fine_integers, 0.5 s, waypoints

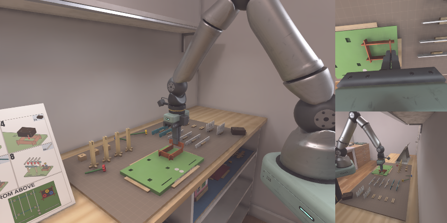R 369 -289 867, 0 0 -100, -74 -67 0, 2. Base. Camera 521 447 1202, -15 -95 -27, -99 15 0
36908,-28937,86734,28678,-12743,39,202,0,0,0

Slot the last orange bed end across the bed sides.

37007,-29055,85626,28950,-12856,-1104,2,15,15,0
